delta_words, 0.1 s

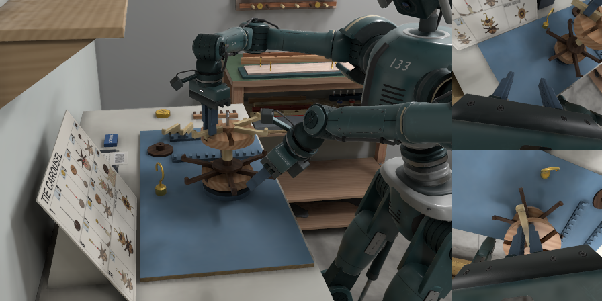R -36 552 1240, 1 100 0, -61 0 79, 11. L 77 560 1002, -52 78 35, 56 1 83, 52. Base. Camera 756, 0 44 90, 100 -1 0

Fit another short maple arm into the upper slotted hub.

R down 3 open 15 L right 0 B500500500
